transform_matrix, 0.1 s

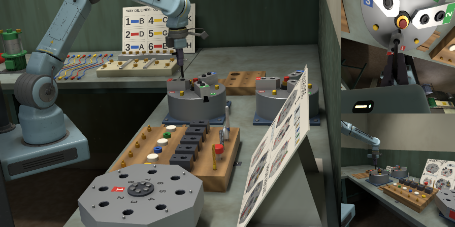R 548 -123 195, 0 0 -100, -14 -99 0, 7. Base. Camera -163 -1643 622, 37 86 -35, 90 -42 -9
matrix: 0.990 -0.140 -0.001 0.548 -0.140 -0.990 0.001 -0.123 -0.001 -0.001 -1.000 0.195; gripper: 0.007
base: 0.000 0.000 0.000

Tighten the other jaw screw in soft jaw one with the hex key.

matrix: 0.940 0.342 -0.002 0.549 0.342 -0.940 -0.001 -0.125 -0.002 0.000 -1.000 0.195; gripper: 0.000
